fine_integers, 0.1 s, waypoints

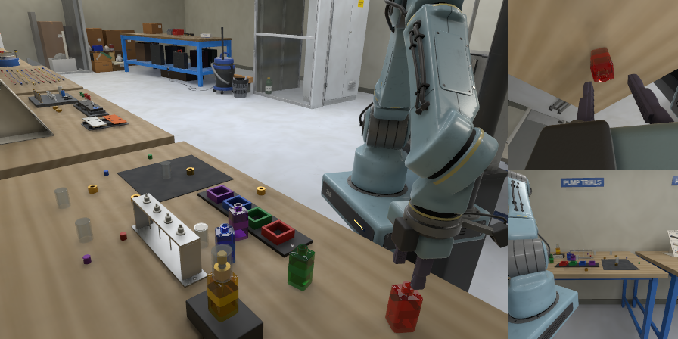R 306 478 106, 0 -1 -100, -15 -99 1, 46. Base. Camera 637 818 448, -23 -89 -40, -97 24 2
30590,47809,10551,31209,-2402,4,4599,0,0,0

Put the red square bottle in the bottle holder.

30502,48214,10077,31232,-2264,7,4599,-3,15,0
